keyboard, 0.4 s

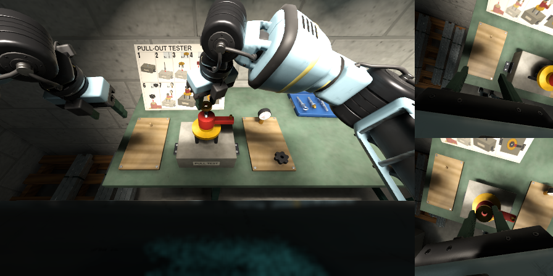R -4 287 348, -16 95 27, 87 0 49, 37. L -276 289 303, -3 94 33, 100 0 8, 68. Base. Head 0 53. Camera 542, 0 80 60, 100 0 0

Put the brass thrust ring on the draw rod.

R> d1 f2 x10
